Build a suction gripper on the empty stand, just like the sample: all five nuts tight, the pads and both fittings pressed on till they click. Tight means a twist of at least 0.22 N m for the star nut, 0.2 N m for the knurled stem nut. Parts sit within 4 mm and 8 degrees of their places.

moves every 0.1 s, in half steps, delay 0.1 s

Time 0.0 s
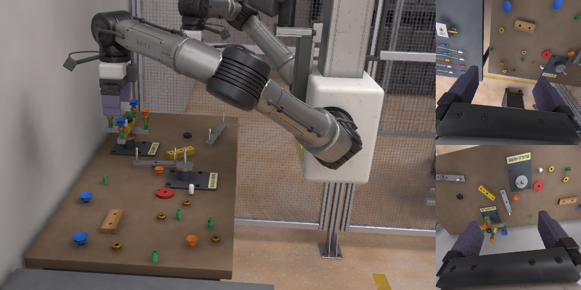C524 R484591614500600500496500400094e524559684 L445593512500600500504500600094e513560467

hold
R500496500 L500496500
R500486500e500486500 L500486500e500486500
R500474500e500472500 L500474500e500472500
R500462500e500462500 L500462500e500462500
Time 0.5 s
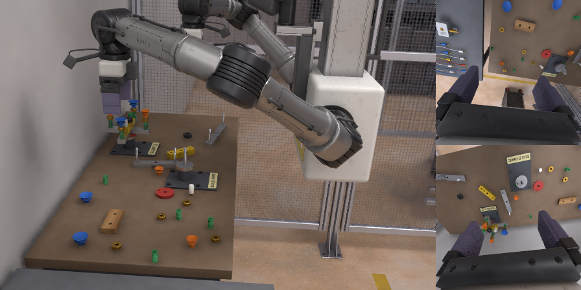C524 R485589614500600500496500400094e524558684 L445590512500600500504500600094e513559467

R500452500e501458498 L500452500e499458502
R500448500e501456498 L500448500e499456502
R500454500e500456500 L500454500e499456502
R500456500e500458500 L500458500e500456500
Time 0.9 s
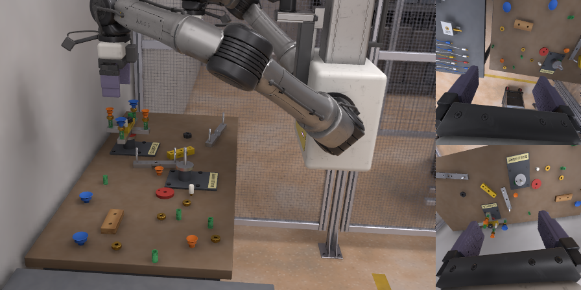C524 R484579614500600500496500400094e524549684 L445580512500600500504500600094e513550468

R500458500e500458500 L500458500e500458500
R500458500e500458500 L500458500e500458500
R500460500e500458500 L500458500e500458500
R500460500e500458500 L500458500e500458500
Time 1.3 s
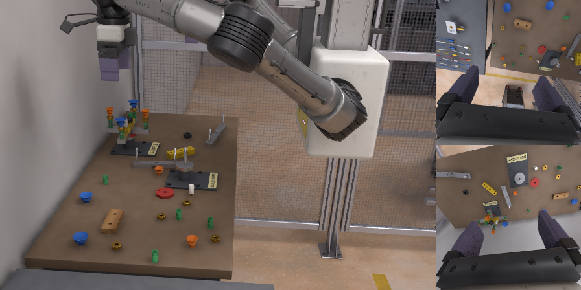C524 R484570614500600500496500400094e524540684 L445571512500600500504500600094e513541468

R500460500e500458500 L500460500e500460500
R500460500e500460500 L500460500e500460500
R500460500e500460500 L500460500e500460500
R500460500e500460500 L500460500e500460500
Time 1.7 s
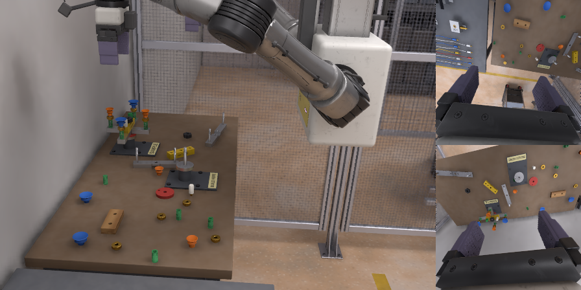C524 R485561614500600500496500400094e524531684 L445562512500600500504500600094e513532468

R500462500e500460500 L500462500e500460500
R500468500e499462502 L500468500e499462497
R500478500e499470504 L500480500e499470496
L500492500
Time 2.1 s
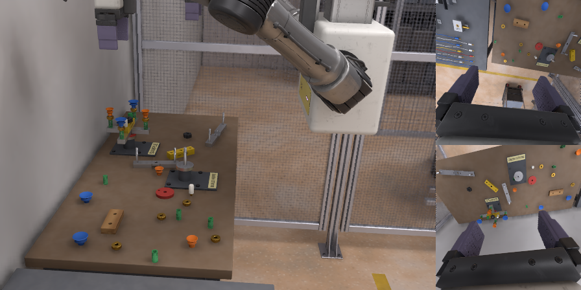C524 R484554614500600500496500400094e524522684 L445555512500600500504500600094e513524468

hold
hold
hold
hold
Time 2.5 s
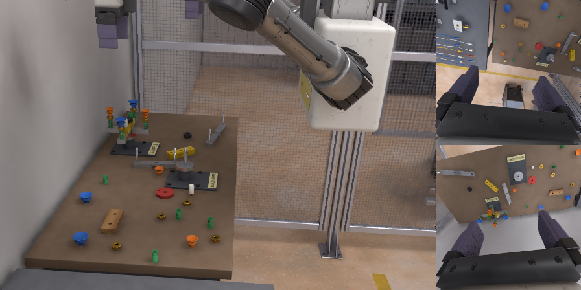C524 R485553614500600500496500400094e524521684 L445554512500600500504500600094e513522467

R495526490500488500477 L513500475
R489554477500476500500 L527500448
R483584462500470500500e459532484 L539498429
R479600457500472500500e453536475 L550498424
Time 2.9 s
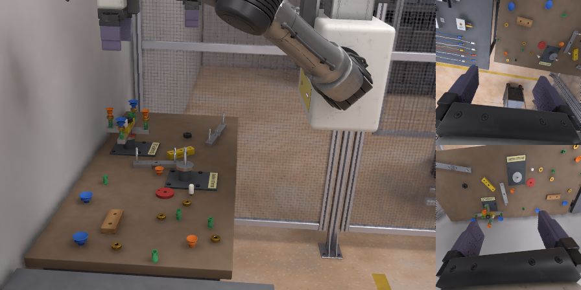C524 R483561610500600500507500400094e521523683 L449554504500600500504500600094e516523463

R478612454500474500500e450542472 L556500424
R478614454500476500500e449546470 L562500426
R480612455500476500500e449550465 L565498429
R479612457500476500500e451552464 L568500433
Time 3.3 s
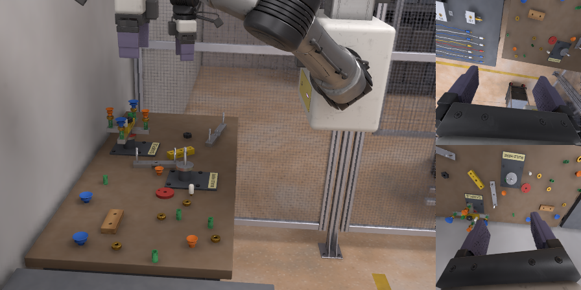C524 R478585601500600501526501404071e510532677 L462554488500600500504500600094e528527448

R479614457497478501500e454556461 L571500436
R479614457497480501500e457558460 L573500436
R480614459500480500500 L573500441
R480616461500480500500 L572500445
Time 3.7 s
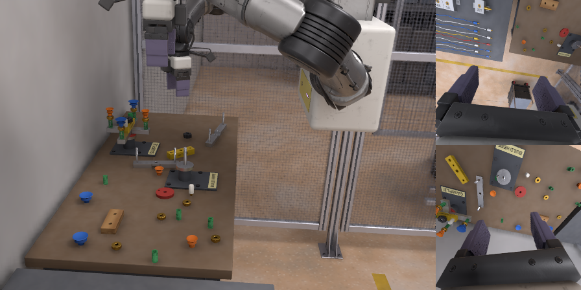C524 R474610591500600500542500409071e500544668 L477554475499600500504500600094e541534436

R481616462499480502500 L560500455
R483616462499480502500e470568452 L545498469
R481616464500480500500e475570451 L522498484
R480616466500480500500e479574450
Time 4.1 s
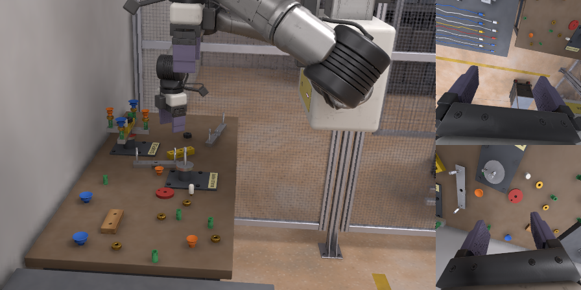C524 R470635583500600500555500417071e492559658 L489554466500600500504500600094e551543428

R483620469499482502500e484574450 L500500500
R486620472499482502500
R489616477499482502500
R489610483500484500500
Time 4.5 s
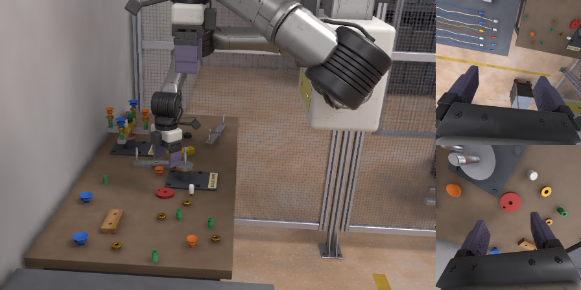C524 R467661576500600500567500426071e489576647 L489554466500600500504500600094e552544428

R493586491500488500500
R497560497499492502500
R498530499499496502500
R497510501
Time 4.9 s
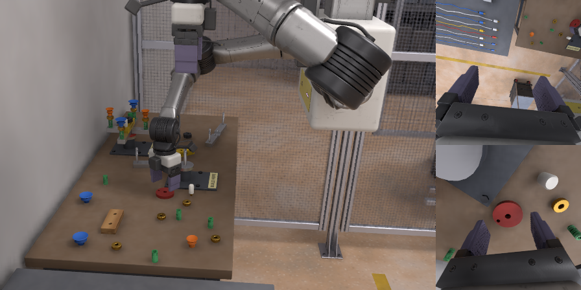C524 R466678574500600500573500431071e489589641 L489554466500600500504500600094e552544428

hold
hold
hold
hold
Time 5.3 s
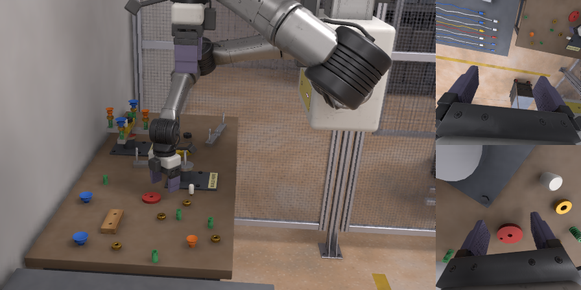C524 R466678574500600500573500431071e489590640 L489554466500600500504500600094e552544428

R485488488500516500500
R470480477500530500500
R459480465500538500500
R457490464500538500500
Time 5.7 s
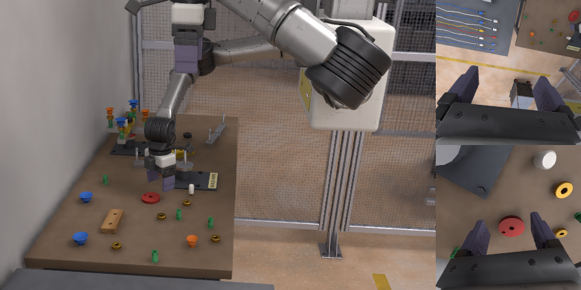C524 R461675571500600500562500422071e489589638 L489554466500600500504500600094e552544428

R469510474500530500500
R483524488500520500500
R495520496
hold
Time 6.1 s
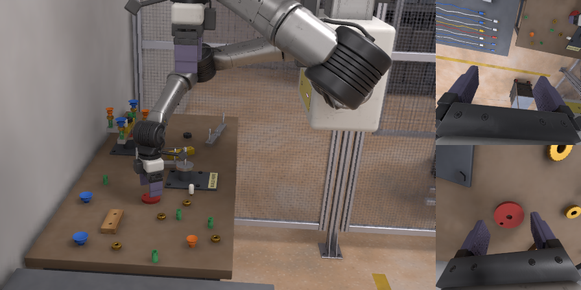C524 R456678566501600500545500411071e489593631 L489554466500600500504500600094e552544428

hold
hold
R500518500
R498534499
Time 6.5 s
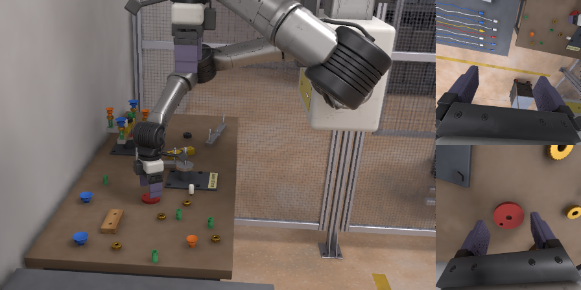C524 R456678566500600500545500411071e489593630 L489554466500600500504500600094e552544428

R501534498
R500522500500502500460
R500512500500502500460
R500504500500500500460
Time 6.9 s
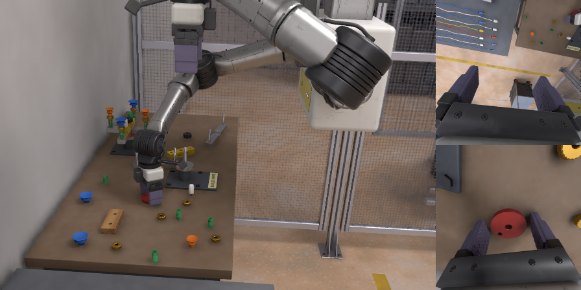C524 R456684566500600500545500411071e491598628 L489554466500600500504500600094e552544428

R500500500500498500460
R500498500500500500460
R500500500500500500490
R500494500500500500490
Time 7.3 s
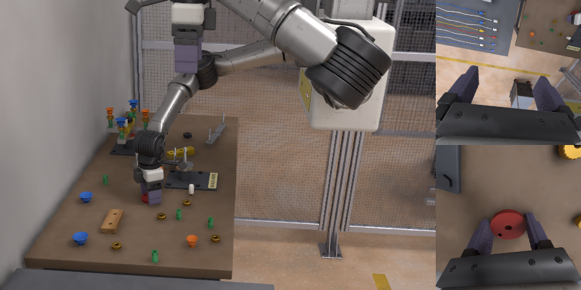C524 R456685566500600500545500411057e491598628 L489554466500600500504500600094e552544428

R500472500500506500490
R502442505500514500500
R511414517500526500500
R520398533500540500500e488418559
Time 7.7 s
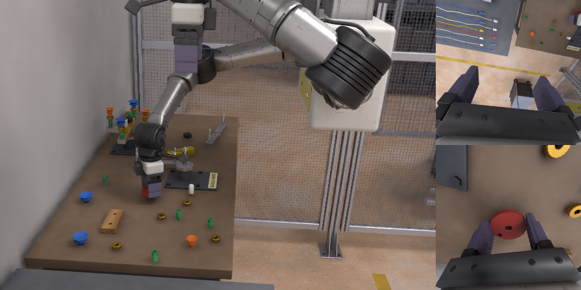C524 R456676567500600500539500408057e490594630 L489554466500600500504500600094e552544428

R534400548500552500500
R546408563501560498500
R559422575501566498500
R562438583501572498500
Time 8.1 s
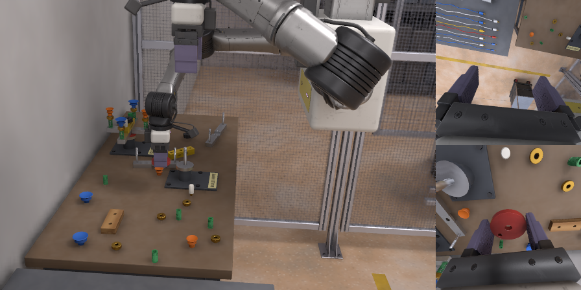C524 R464655578499600500500500400057e488577646 L489554466500600500504500600094e552544428

R565462586501576498500
R562482583501578498500
R547508561501568498500e523494557
R527524537500550500500
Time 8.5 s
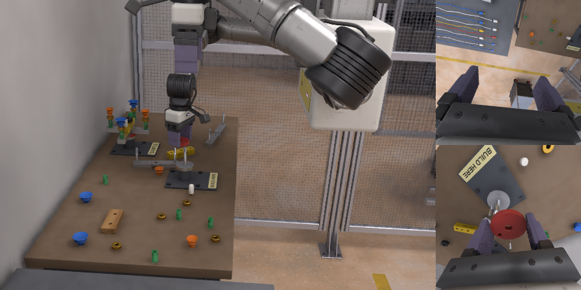C524 R477648595500600500447500415057e494568666 L489554466500600500504500600094e552544428

R512520515500526500500
hold
R500502500500502500500
hold
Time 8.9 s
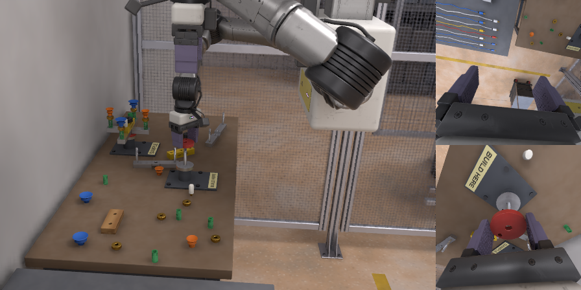C524 R480652598500600500434500425057e496570670 L489554466500600500504500600094e552544428

R500500500
R500500500
R500508500
R500520500
R502528501
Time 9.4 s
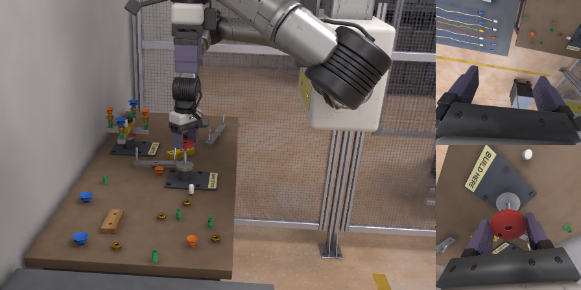C524 R480653598500600500433500426057e496570670 L489554466500600500504500600094e552544428

R502532501
R500532500
R500532500
R500538500
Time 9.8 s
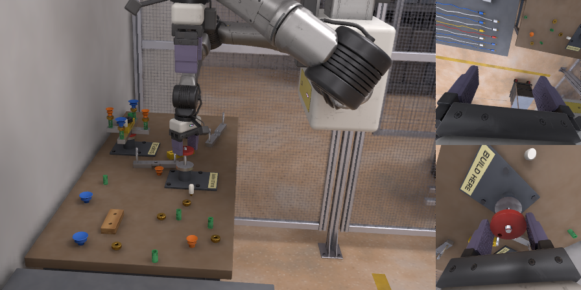C524 R480659598500600500433500426057e495575669 L489554466500600500504500600094e552544428

R500544500
R500538500
R500528500
R500516500
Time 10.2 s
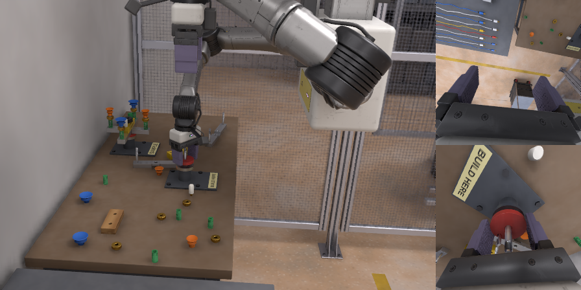C524 R480668598500600500433500425057e495580667 L489554466500600500504500600094e552544428

hold
hold
R500500500500498500510
R500500500500498500509
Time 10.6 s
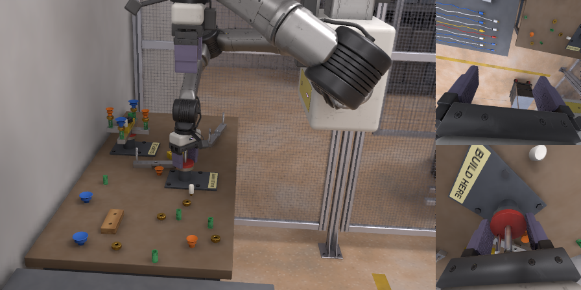C524 R480670598500600500433500425057e495582667 L489554466500600500504500600094e552544428

hold
hold
hold
hold
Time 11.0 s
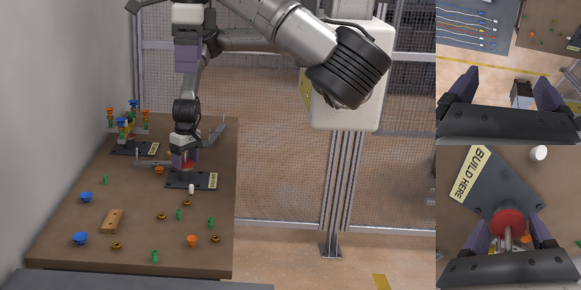C524 R480670598500600500434500425066e495582667 L489554466500600500504500600094e552544428

R500496500
R500472500
R499444502500502500466e501460509
R499424502e502446511
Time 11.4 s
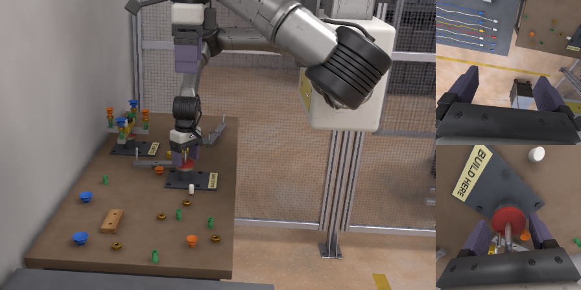C524 R480666598500600500434500425061e495580667 L489554466500600500504500600094e552544428

R498422499500510500500e505448510
R490438499504546501500 Le504496501
R478460501508586503500
R470476502511604504500
